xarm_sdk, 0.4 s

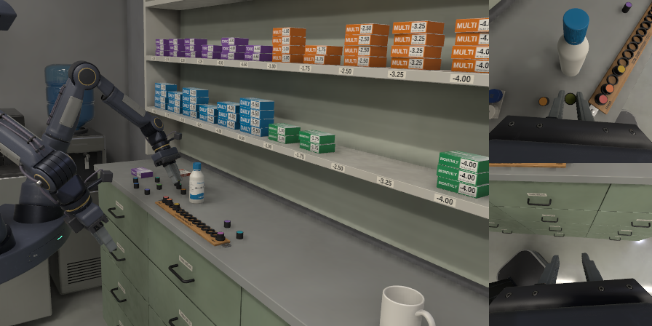R 489 -276 96, 32 38 -87, 76 -65 0, 42. L 477 395 76, 48 -16 -86, -32 -95 0, 21. Camera 941 -1275 548, -12 97 -23, 99 13 4
right.set_servo_cartesian([488.6, -276.1, 95.9, -179.9, -29.8, 49.3])
right.set_gripper_position(321)
left.set_servo_cartesian([477.4, 395.0, 76.3, -179.7, -30.7, -18.9])
left.set_gripper_position(160)

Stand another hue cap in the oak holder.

right.set_servo_cartesian([488.5, -276.1, 95.5, -179.8, -29.8, 49.2])
left.set_servo_cartesian([511.7, 301.1, 76.7, -179.9, -31.2, -32.0])
left.set_gripper_position(74)
